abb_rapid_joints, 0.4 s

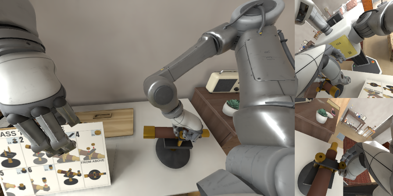R joints 113 63 -106 140 -59 93 30, 280 -238 228, 0 0 -100, -56 -83 0, 22, tips 15 31 134, 26 71 135, 7 67 135, -11 44 70. L joints 96 58 -40 127 160 -89 -53, 304 96 403, 0 0 -100, 94 35 0, 59, tips 12 -14 134, 26 -89 135, 7 -89 135, -11 -44 72. Torso joints 636. Base. Head -21 39. Camera 134 -31 586, 72 -28 -63, -36 -93 0
T_ROB_R: MoveAbsJ [113.0,62.9,-106.3,140.1,-59.4,92.6,30.5], vmax, fine, tool0;
T_ROB_R: g_MoveTo 21.9;
T_ROB_R: Set_thumb [15.4,31.0,133.9];
T_ROB_R: Set_index [25.6,70.7,135.1];
T_ROB_R: Set_middle [6.8,67.5,134.8];
T_ROB_R: Set_ring [-10.7,43.7,70.0];
T_ROB_L: MoveAbsJ [95.8,58.4,-39.9,127.2,159.9,-88.8,-53.5], vmax, fine, tool0;
T_ROB_L: g_MoveTo 59.1;
T_ROB_L: Set_thumb [12.5,-13.5,134.4];
T_ROB_L: Set_index [25.6,-88.6,135.3];
T_ROB_L: Set_middle [7.1,-89.0,135.5];
T_ROB_L: Set_ring [-10.9,-43.5,71.7];
Set_torso [636.1];
Set_base [0.0,0.0,0.0];
Set_head [-21.0,38.9];

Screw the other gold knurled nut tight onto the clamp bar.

T_ROB_R: MoveAbsJ [111.8,67.3,-108.9,137.0,-54.6,89.8,38.6], vmax, fine, tool0;
T_ROB_R: g_MoveTo 4.9;
T_ROB_R: Set_thumb [16.5,47.6,128.9];
T_ROB_R: Set_index [24.5,63.2,133.3];
T_ROB_R: Set_middle [6.3,60.9,132.3];
T_ROB_R: Set_ring [-10.7,43.7,65.8];
T_ROB_L: MoveAbsJ [95.9,58.3,-39.9,127.2,159.9,-88.8,-53.4], vmax, fine, tool0;
T_ROB_L: g_MoveTo 59.4;
T_ROB_L: Set_thumb [12.2,-13.3,134.3];
T_ROB_L: Set_index [25.6,-88.8,135.4];
T_ROB_L: Set_middle [7.1,-89.2,135.5];
T_ROB_L: Set_ring [-10.2,-43.5,71.3];
Set_base [0.0,0.1,0.0];
Set_head [-20.9,38.9];
